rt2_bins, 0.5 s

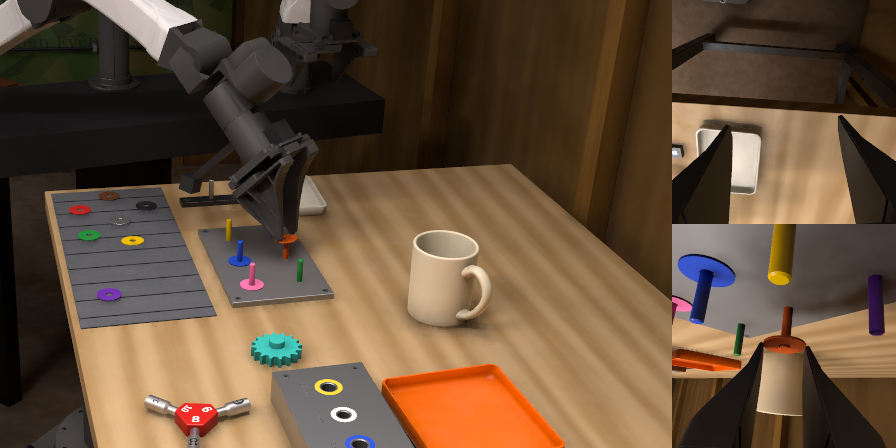R 614 20 868, 64 34 -69, -48 88 -2, 28. L 308 207 963, 0 1 -100, -1 100 1, 75. Camera 1799 -567 1493, -79 44 -42, 46 89 7

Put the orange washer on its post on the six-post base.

0 128 128 126 128 128 128 170 128 128 128 128 128 128 0
